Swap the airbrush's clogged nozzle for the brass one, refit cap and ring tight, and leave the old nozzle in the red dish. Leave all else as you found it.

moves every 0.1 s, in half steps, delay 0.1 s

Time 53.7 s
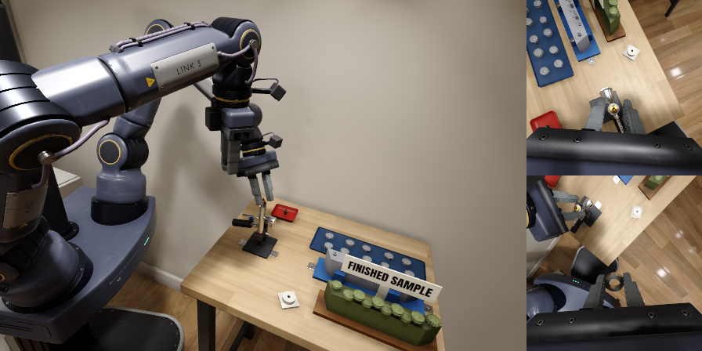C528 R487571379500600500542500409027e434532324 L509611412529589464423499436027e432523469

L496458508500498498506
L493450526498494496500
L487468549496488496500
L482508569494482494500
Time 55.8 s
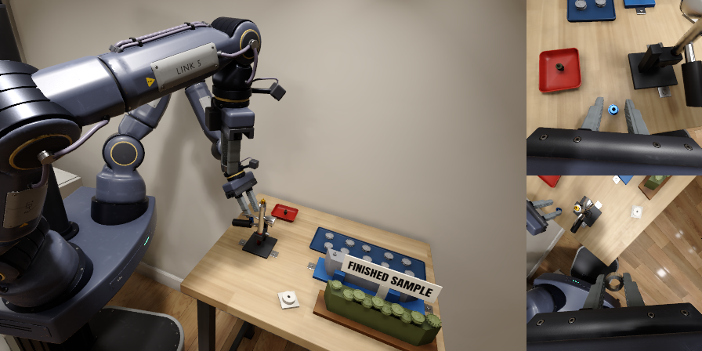C528 R487571379500600500542500409027e434532324 L503645444548582467443500418033e437534488

L498526498500500500500
L498520498
L498512500
hold
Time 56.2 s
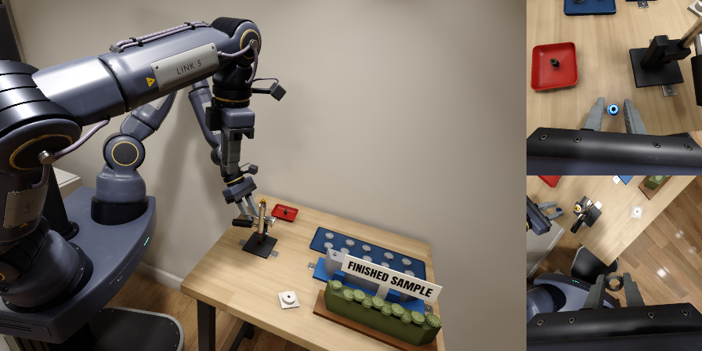C528 R487571379500600500542500409027e434532324 L503650443548581467444500417027e441538491

hold
L498498498500500500473
hold
L498498500
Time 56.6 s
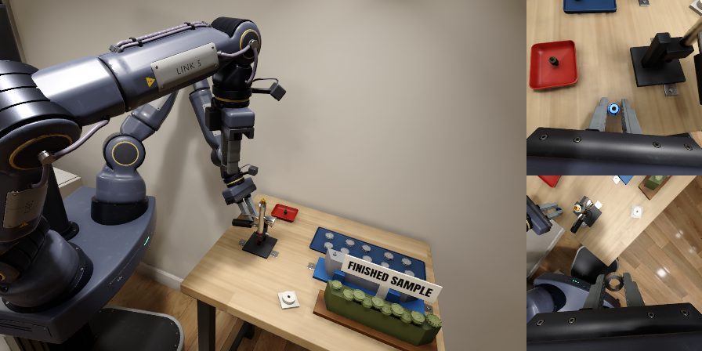C528 R487571379500600500542500409027e434532324 L503651444548581467444500417016e441538492

hold
hold
hold
L498480500
L498458498
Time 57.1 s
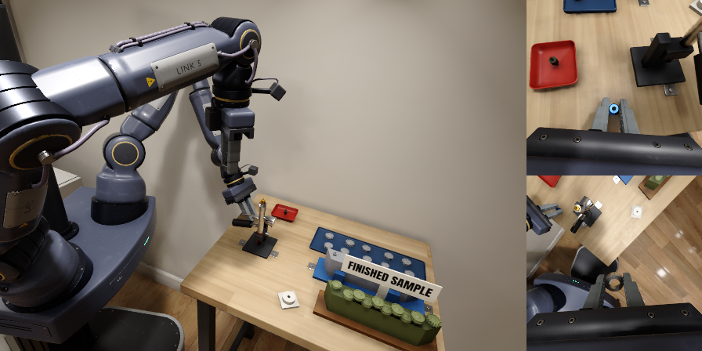C528 R487571379500600500542500409027e434532324 L503651444548581467444500417015e441538492

L498430496
L499410490500502500500
L501398482500504500500e429446446
L503396474500506500500
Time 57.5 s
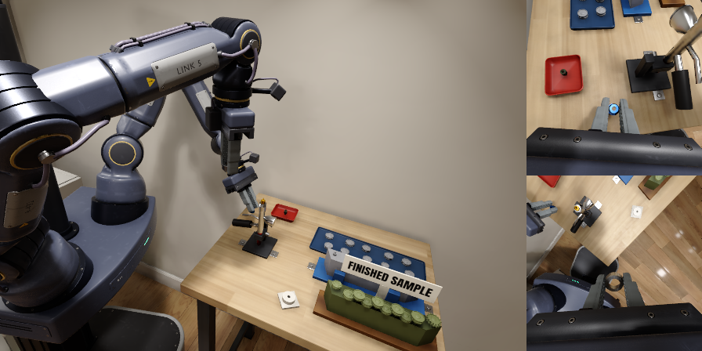C528 R487571379500600500542500409027e434532325 L503637443548581467444500417015e431528483

L506400462500510500500
L509406448500514500500
L511416434500516500500
L512426423500520500500
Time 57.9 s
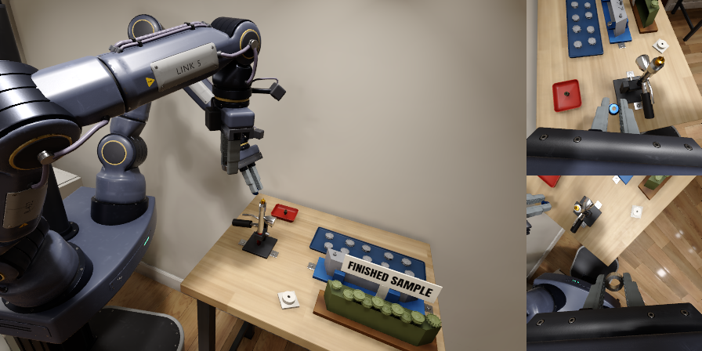C528 R487571379500600500542500409027e434532325 L504616435545581464438500422015e418521476

L514432415500522500500
L514444417500522500500
L509478432500518498500
L504518456498510498500
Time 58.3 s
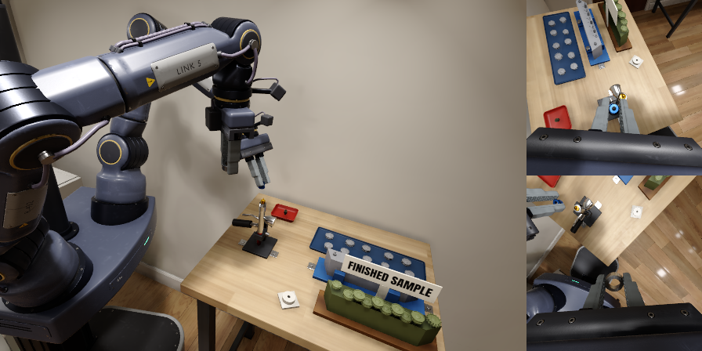C528 R487571379500600500542500409027e434532325 L508601417539582458426500432015e420521473

L503534478498504500500
L500530494500502500500
L498516500
hold
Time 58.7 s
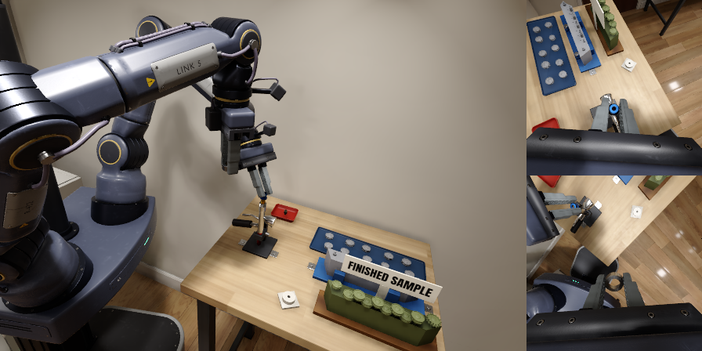C528 R487571379500600500542500409027e434532325 L509606412537582456423500436015e426522471

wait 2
L498498500
L498496500
L498498500
L498500500
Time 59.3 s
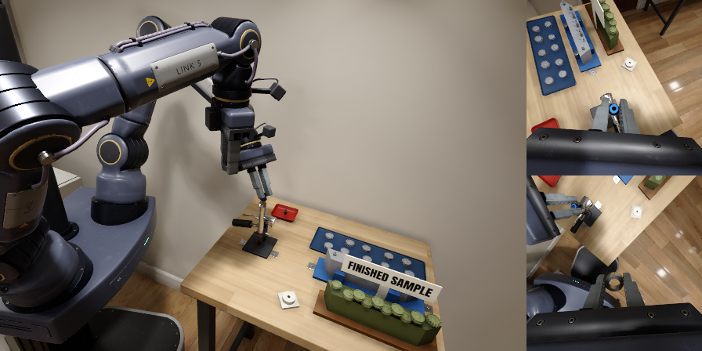C528 R487571379500600500542500409027e434532324 L509607412537582456423500436015e426522471

hold
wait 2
L498496500
hold
L498500500
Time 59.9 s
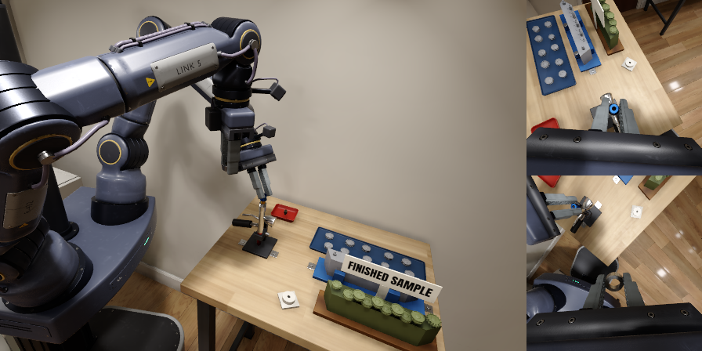C528 R487571379500600500542500409027e434532324 L509607412537582456423500436015e426522471

hold
hold
hold
L498500500
L498504500
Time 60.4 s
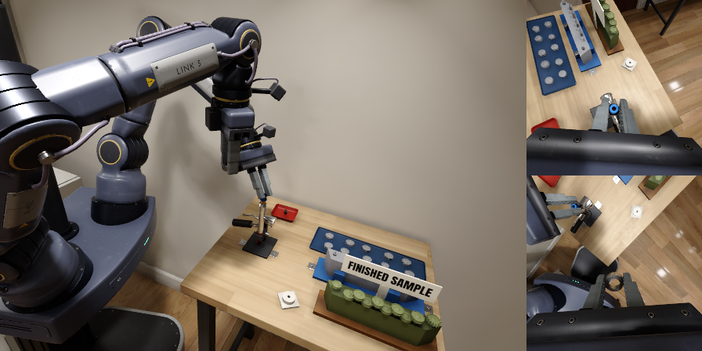C528 R487571379500600500542500409027e434532324 L509607412537582456423500436015e426522471

L496506500
hold
L498498500
hold
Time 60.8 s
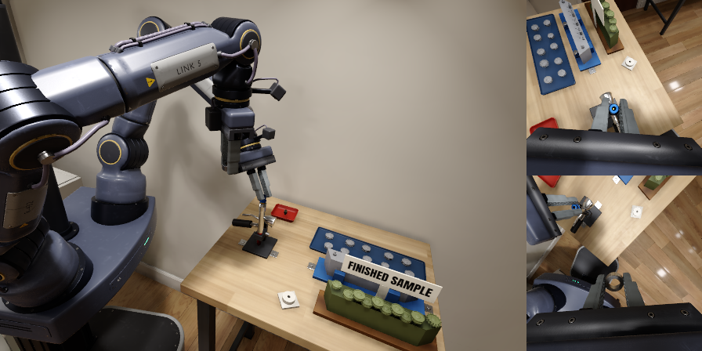C528 R487571379500600500542500409027e434532324 L508608412537582456423500436015e427522471

L498500500
L498506500
L498508500
hold
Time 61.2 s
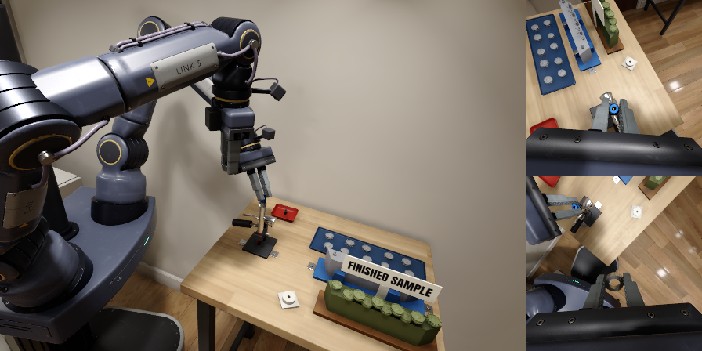C528 R487571379500600500542500409027e434532324 L509609412537582456423500436015e427522471

hold
hold
L498498500500500500512
hold
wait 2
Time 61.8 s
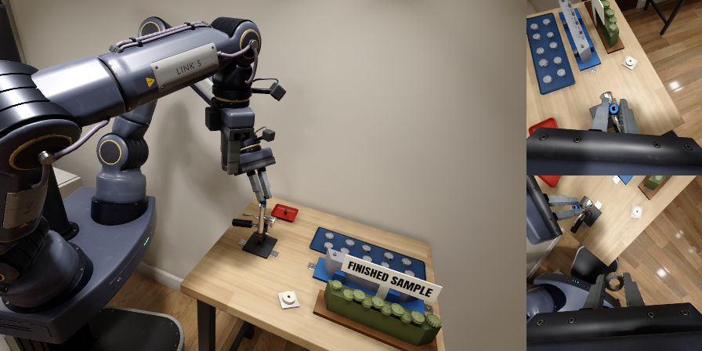C528 R487571379500600500542500409027e434532324 L509609412537582455423500436015e427522471

hold
hold
L498490500
L498476500
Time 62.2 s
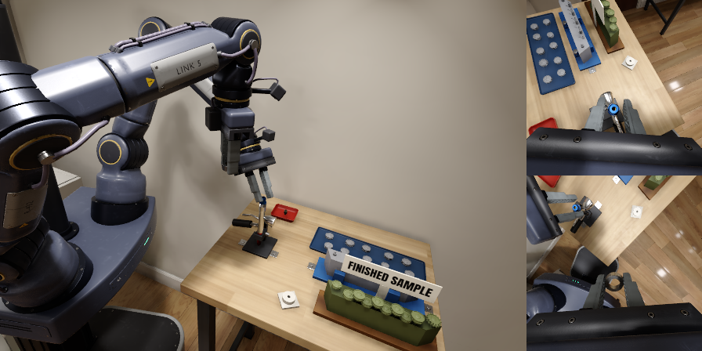C528 R487571379500600500542500409027e434532324 L509609412537582455423500436027e428522471

L494462504
L485456513500496500500
R502504506 L472462533500492500500
R509516520500496500500 L455476554500488500500
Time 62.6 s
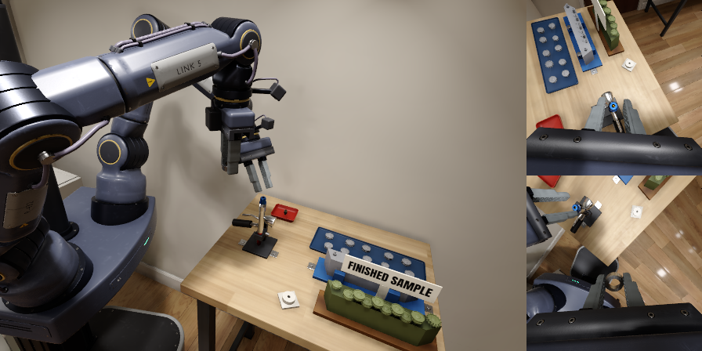C528 R487571379500600500542500409027e434532324 L507601414538581456424500435027e422521472

R520530537500490500500 L445486567500484500500
R533544556500486500500 L442488573500482500500
R541554568500482498500 L444490569500482500500
R544562574500480498500 L447492565500484500500
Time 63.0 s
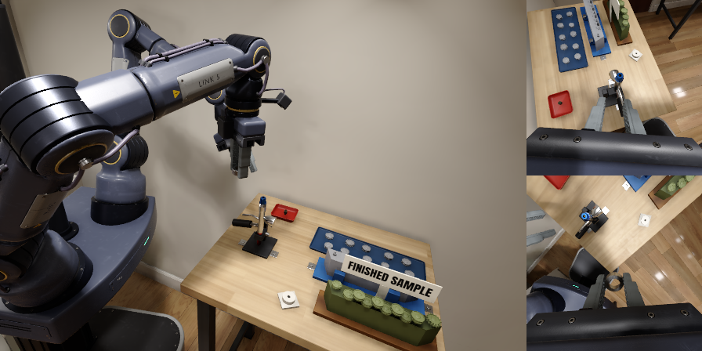C528 R493579389500600500549500413027e441535330 L495598429543581461433500426027e405520477

R542560574500480498500 L455492552500488500500
R544562574502480500500 L468494536500492500500
R542560570502482500500 L481496521502494502500
R537556560500484498500 L492498508
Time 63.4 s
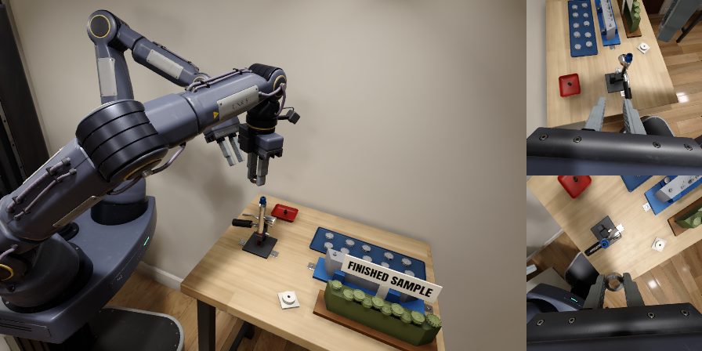C528 R502593405499600500562500422027e453544343 L487597439547581464439500421027e390521479

R526552543500488498500 L498498500500500500500
R513550523e521532515
R504546508
R500536500
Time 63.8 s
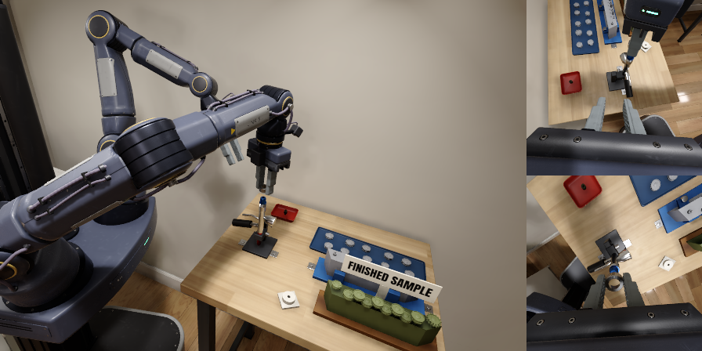C528 R508604414500600499567500426027e460552352 L487597440546581465440500420027e389522479

R498528498 L496498498
R498520498
R496514498
hold
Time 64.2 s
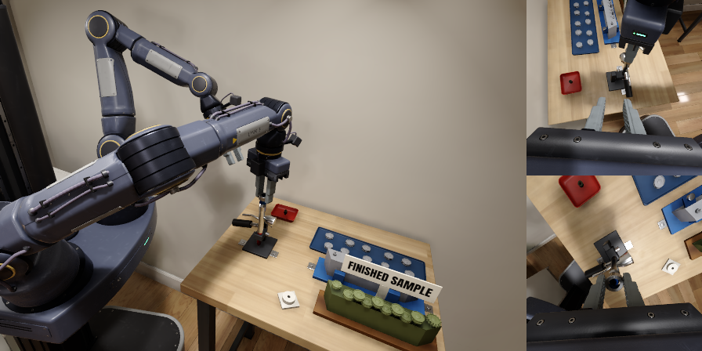C528 R508610414500600500567500426027e461555351 L487597439546581465440500420027e389522479

hold
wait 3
R498496498
hold
hold
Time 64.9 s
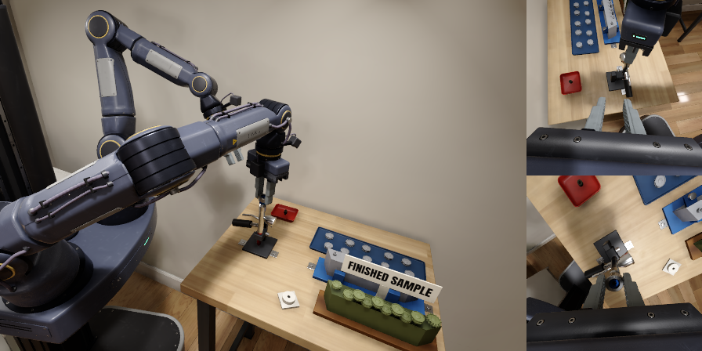C528 R508611414500600500567500426027e461555351 L487597439546581465440500420027e389522479

hold
hold
R496496498
R496498498
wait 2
R498500498
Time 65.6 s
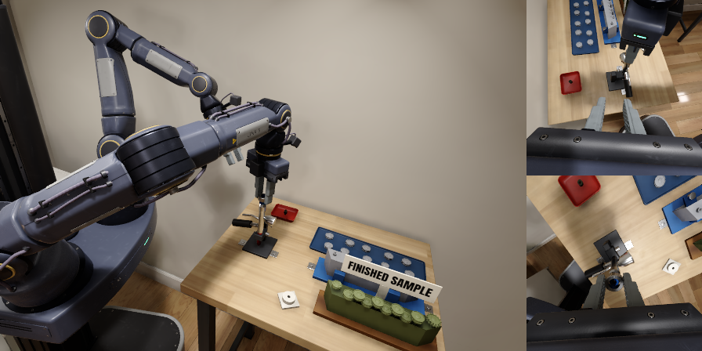C528 R507611414500600500567500426027e461554350 L487597439546581465440500420027e389522479

hold
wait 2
R498502498
R498506500
hold
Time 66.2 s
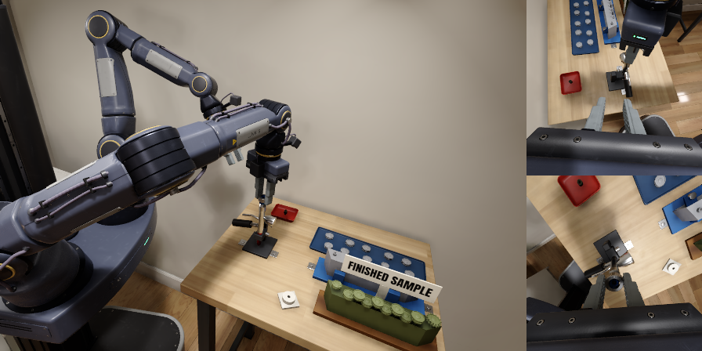C528 R508611413500600500567500426027e461555350 L487597439546581465440500420027e389522479

R498500498
hold
R498500498
R498502498
R498506498500498500500
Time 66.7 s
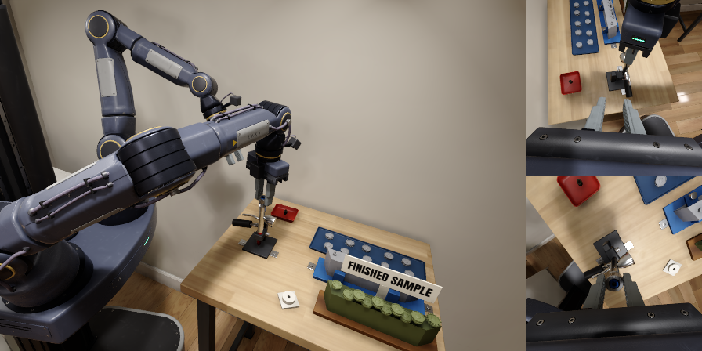C528 R508612414500600500567500426027e461555350 L487597439546581465440500420027e389522479

R498506498
R498506498
R498504498
R498502498
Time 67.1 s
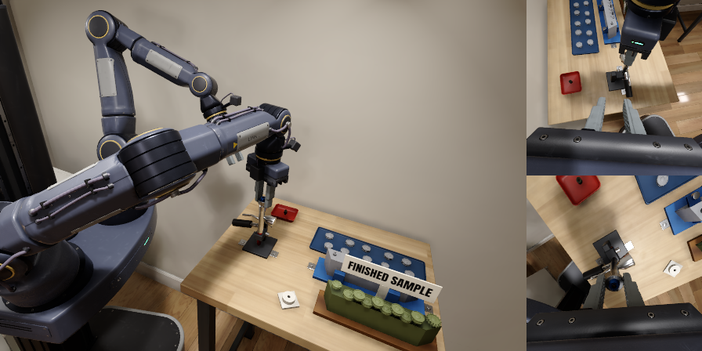C528 R508614413500600500568500427027e462555350 L487597439546581465440500420027e389522479

R498500498
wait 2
R498500498500546498500
R498500498500590498500 L498498496
R498500498500608500500
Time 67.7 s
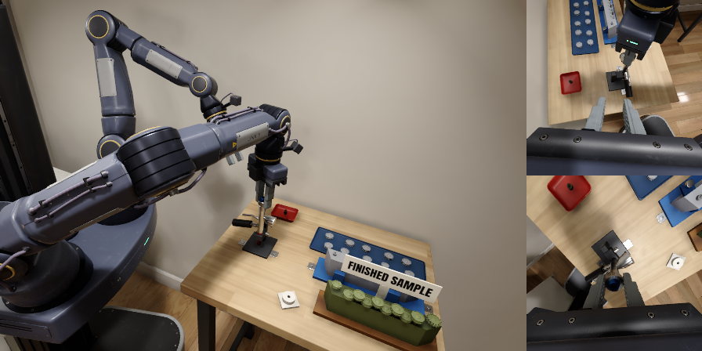C528 R508614413500600500550500413027e461555350 L487597439546581465440500420027e389522479

R498500498500608500500
R498502498500608500500e494490506
R498502498500606500500
R498502498500606500500
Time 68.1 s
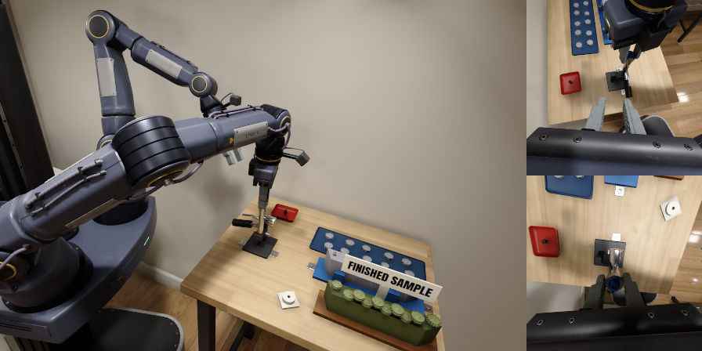C528 R508614413500600500471500404027e459552352 L487597439546581465440500420027e389522479

R498502498500608500500
R498502500500608500500
R498502500500608498500
R498502500500608498500
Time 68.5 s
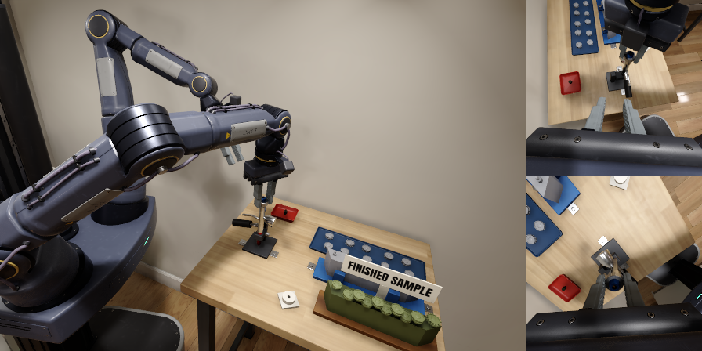C528 R508614413500600500411500455027e457548354 L487597439546581465440500420027e389522479

R498502500500606500500
R498502500500608500500e492492510
R498502500500610500500
R498502500500608500500
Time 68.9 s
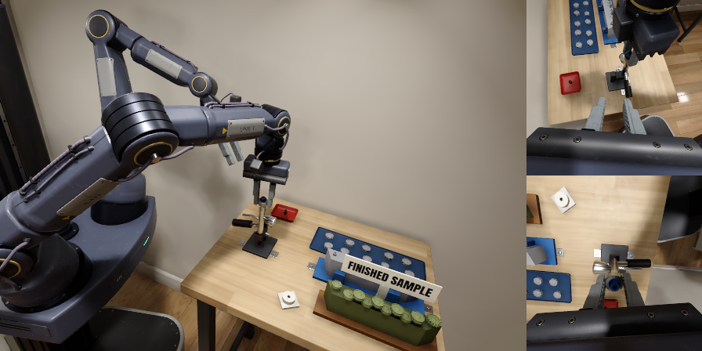C528 R507614413500600500406500534027e454545357 L487597439546581465440500420027e389522479

R498502500500606498500
R498502500500608500500
R498502500500608500500
R498502500500608500500
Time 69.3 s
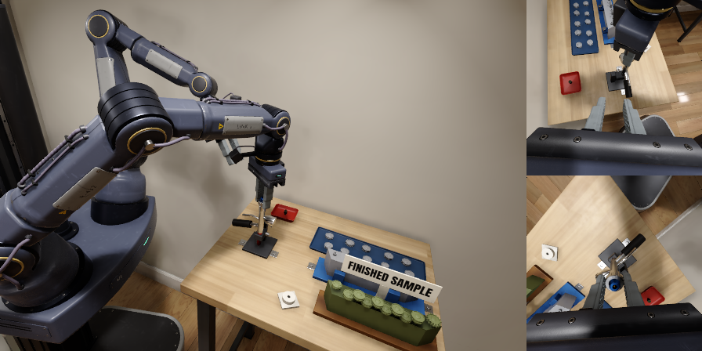C528 R507614413500600500459500591027e451542360 L487597439546581465440500420027e389522479

R498502500500608500500
R498502500500608498500
R498502498500608498500
R498502498500606500500
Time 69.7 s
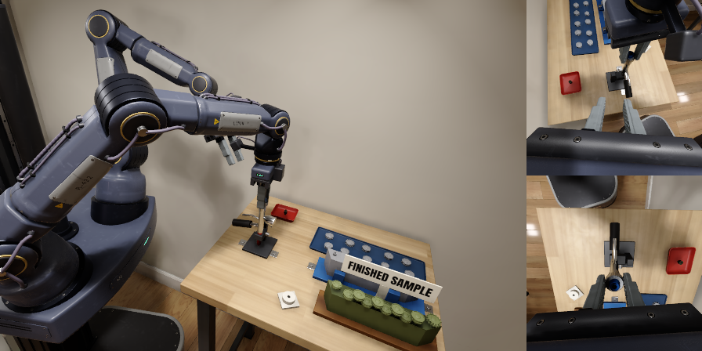C528 R507614413500600500538500592027e448540364 L487597439546581465440500420027e389522479

R498502498500608500500e491498516
R498502498500606500500
R498502498500608500500
R498502498500608500500
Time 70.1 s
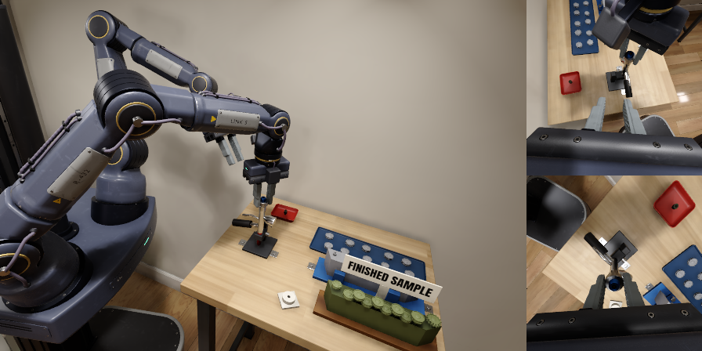C528 R507614414500600500593500537027e445539368 L487597439546581465440500420027e389522479

R498502498500608500500
R498502498500608500500
R498502498500602500500
R498502498500582500500
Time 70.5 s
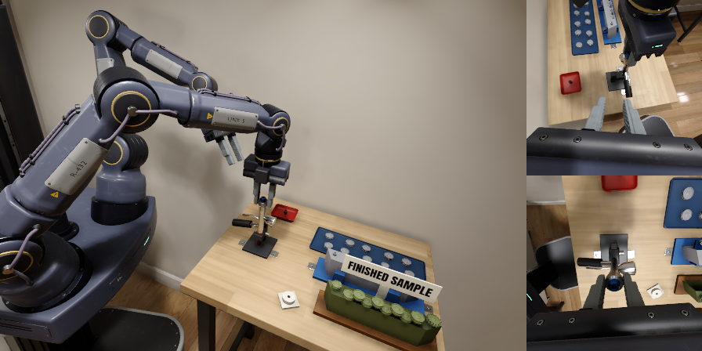C528 R508614414500600500591500458027e442538373 L487597439546581465440500420027e389522479

R498502498500558500500
R498502498500546500500
R498502498500542500500
R498502498500538500500e482502537
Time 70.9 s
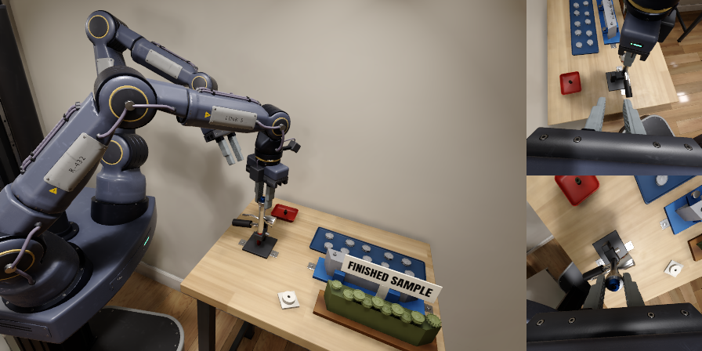C528 R508614413500600500564500423027e440538377 L487597439546581465440500420027e389522479

R498502498500524500500
Re491504520
hold
hold
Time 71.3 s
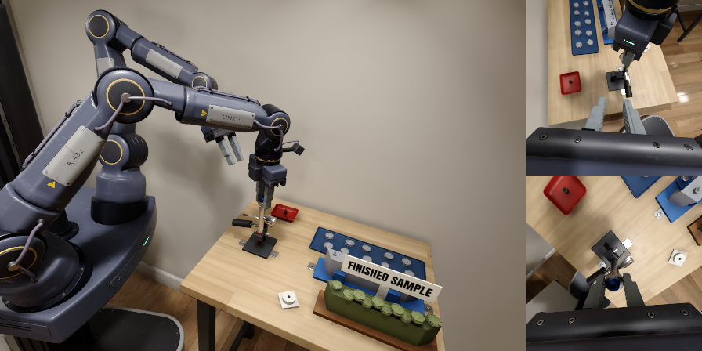C528 R508614413500600500552500415027e438539382 L487597439546581465440500420027e389522479

R498498498500500500500
hold
hold
hold
R498498498500500500510
R498498498500500500509
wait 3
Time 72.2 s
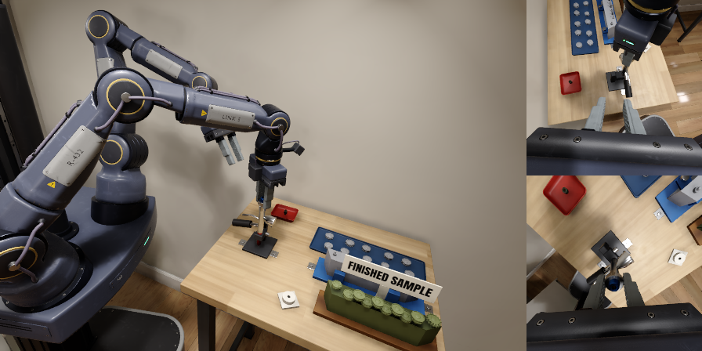C528 R508614413500600500552500414031e438539382 L487597439546581465440500420027e389522479

hold
R496500500500496500500
R496500500500462500500
R498500498500420500500
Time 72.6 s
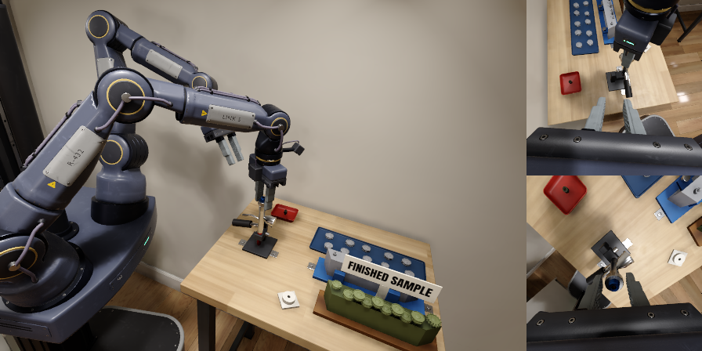C528 R508614413500600500556500417036e438539382 L487597439546581465440500420027e389522479

R498500496500400498500
R498500498500394498500
R496498498500394500500
R498498498500390500500
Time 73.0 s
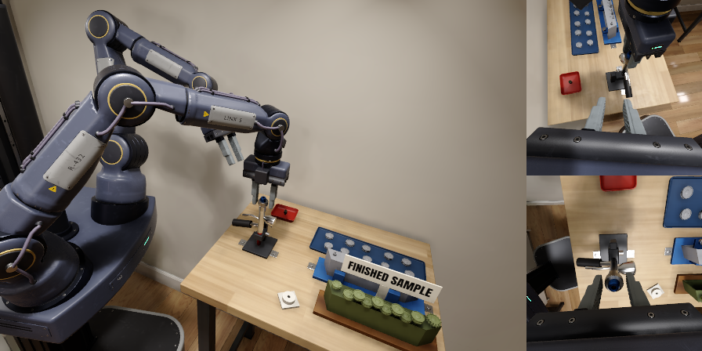C528 R508614413501600500597499477036e440538378 L487597439546581465440500420027e389522479

R498498498500392500500
R496498500500392500500
R496498500500394500500
R498498498500392500500
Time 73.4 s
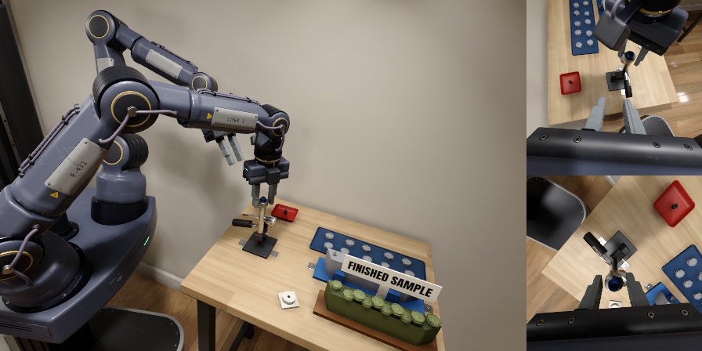C528 R507614414501600500584499555036e442538373 L487597439546581465440500420027e389522479

R498498498500392500500
R498498498500392500500
R498498498498392500500
R498498498500392500500
